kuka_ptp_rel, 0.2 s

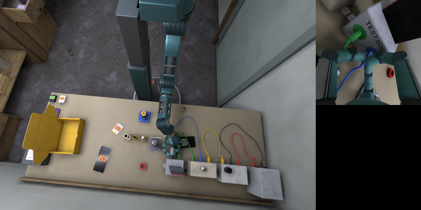R joints 90 23 78 39 -73 37, 151 -596 45, 5 -83 -55, -86 -32 40, 4, tips 0 -14 137, 2 1 129, -13 7 138. Torso joints 674. Base. Camera 55 -591 1072, -2 30 -95, 99 11 1

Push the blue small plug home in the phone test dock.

PTP_REL {A1 -0.02, A2 0.12, A3 -0.21, A4 0.01, A5 0.08, A6 -0.04}
GRIP(0.0)
SET_thumb({thumb_x 0.0, thumb_y -0.9, thumb_z 1.2})
